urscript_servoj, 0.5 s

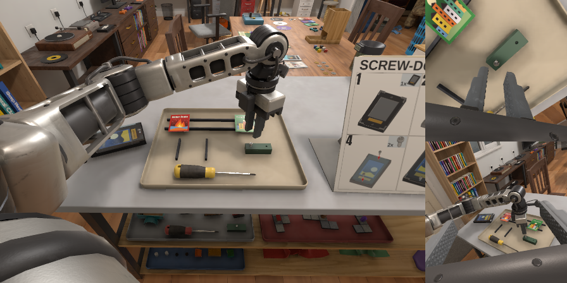R joints 60 35 -4 119 -75 77 0, 375 -107 440, 24 96 -15, 97 -25 -5, 110. L joints 72 35 -65 84 -106 102 19, 512 198 84, 0 0 -100, -41 -91 0, 22. Torso joints 353. Base. Head 34 43. Camera 108 47 431, 60 41 -68, 57 -82 0
servoj([1.0443, 0.6179, -0.0763, 2.0769, -1.3051, 1.3526, 0.0082]) # right
rq_move(0) # right
servoj([1.2626, 0.6128, -1.1387, 1.4587, -1.8532, 1.7849, 0.3376]) # left
rq_move(203) # left
set_torso([0.353])
set_base([0.000, 0.000, 0.0000])
set_head([0.6017, 0.7496])

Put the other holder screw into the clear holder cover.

servoj([1.2491, 0.6096, -1.1436, 1.4532, -1.8641, 1.7687, 0.3492]) # left
set_base([0.000, 0.000, -0.0003])
set_head([0.6029, 0.7493])
